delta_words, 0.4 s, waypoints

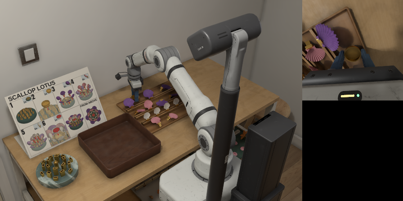R -89 1172 1642, 1 100 -1, -32 1 95, 45. Base. Camera 1205, 0 59 81, 100 0 0

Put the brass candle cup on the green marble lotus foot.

R left 19 up 73 near 32 ccw 3 close 10 B500500500
